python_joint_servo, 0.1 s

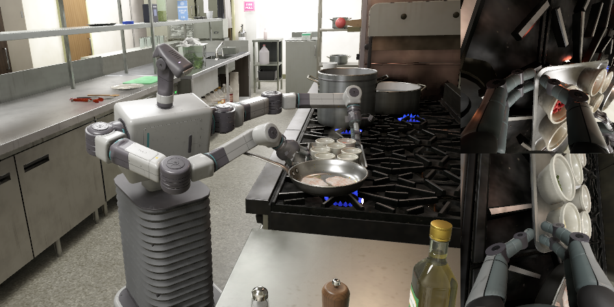R joints 88 -22 -85 85 54 -52 52, 399 460 941, 6 78 -63, 50 52 69, 7, tips 0 -13 145, 12 14 147, -12 9 146. L joints 99 111 -87 55 -53 88 -99, 339 817 941, 46 -30 -83, 60 -58 55, 6, tips 0 12 146, 12 -11 146, -12 -11 146. Torso joints 149. Camera 1647 -644 1521, -81 49 -31, 53 85 -3
right.servo_j([1.543, -0.381, -1.482, 1.486, 0.949, -0.899, 0.909])
right.gripper.move(0.007)
right.move_thumb(0.000, -0.013, 0.145)
right.move_index(0.012, 0.014, 0.147)
right.move_middle(-0.012, 0.009, 0.146)
left.servo_j([1.720, 1.945, -1.522, 0.965, -0.922, 1.544, -1.737])
left.gripper.move(0.006)
left.move_thumb(0.000, 0.012, 0.146)
left.move_index(0.012, -0.011, 0.146)
left.move_middle(-0.012, -0.011, 0.146)
torso.move(0.149)

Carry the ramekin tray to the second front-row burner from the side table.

right.servo_j([1.554, -0.382, -1.467, 1.490, 0.960, -0.912, 0.905])
right.gripper.move(0.020)
right.move_thumb(0.000, -0.020, 0.145)
right.move_index(0.012, 0.018, 0.146)
right.move_middle(-0.012, 0.018, 0.146)
left.servo_j([1.712, 1.944, -1.499, 0.960, -0.929, 1.558, -1.730])
left.gripper.move(0.021)
left.move_thumb(0.000, 0.021, 0.145)
left.move_index(0.012, -0.018, 0.146)
left.move_middle(-0.012, -0.018, 0.147)
